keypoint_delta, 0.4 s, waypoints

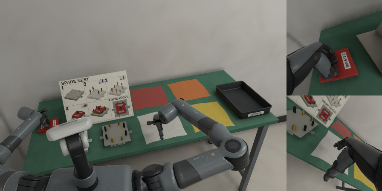R 39 857 888, 0 100 0, -19 0 98, 96, tips 17 -13 122, 29 106 123, 6 107 125, -18 107 121. L -659 939 1061, 29 95 9, 47 -6 -88, 4, tips 18 -30 106, 25 -59 108, 6 -44 64, -13 -41 58. Base. Camera 1778, -3 58 82, 100 6 0

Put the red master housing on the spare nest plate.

R500500500 L500484500499501504503500496t501497499i500505498m500499499r500499499 B500500500
